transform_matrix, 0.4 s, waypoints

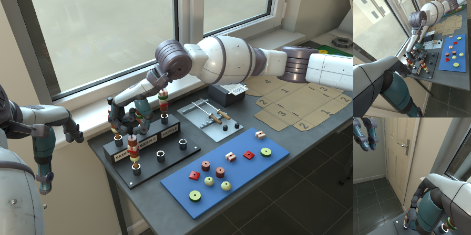R 765 149 989, -16 30 -94, 88 47 0, 5, tips 25 38 134, 27 71 135, 9 56 80. L 693 384 1117, 0 0 -100, -54 84 0, 119, tips 22 14 152, 30 -130 154, 6 -130 154. Base. Camera 207 548 1576, 53 -57 -62, -75 -66 -3
right matrix: -0.442 0.882 -0.161 0.765 0.830 0.471 0.300 0.149 0.340 -0.001 -0.940 0.989; gripper: 0.005; thumb: 0.025 0.038 0.134; index: 0.027 0.071 0.135; middle: 0.009 0.056 0.080
left matrix: -0.843 -0.538 -0.003 0.693 -0.538 0.843 0.000 0.384 0.002 0.001 -1.000 1.117; gripper: 0.119; thumb: 0.022 0.014 0.152; index: 0.030 -0.130 0.154; middle: 0.006 -0.130 0.154
base: 0.000 0.000 0.000

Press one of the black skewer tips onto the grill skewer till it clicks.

right matrix: -0.580 0.787 -0.210 0.765 0.740 0.617 0.267 0.150 0.340 -0.001 -0.941 0.989; gripper: 0.000; thumb: 0.026 0.043 0.131; index: 0.027 0.068 0.134; middle: 0.009 0.056 0.081
